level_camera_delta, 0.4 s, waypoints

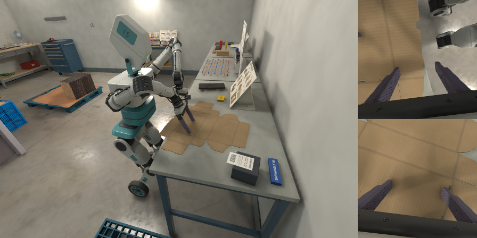R 41 680 907, 42 90 -12, -27 0 -96, 128. L -27 663 1128, 3 100 -2, -91 4 41, 90. Base. Camera 699, -4 57 82, 100 6 0

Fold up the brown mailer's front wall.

R480510508501499501500 L500499500500500500500 B500500500
